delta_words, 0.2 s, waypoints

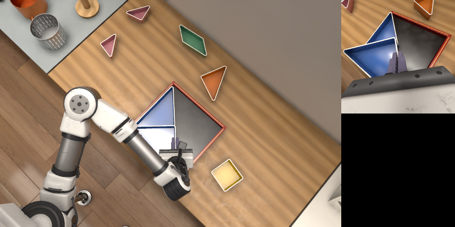R 13 1043 145, -1 71 70, 100 0 2, 3. Base. Camera 1149, 0 97 23, 100 0 0

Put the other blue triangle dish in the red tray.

R right 1 down 11 near 5 ccw 1 close 3 B500500500
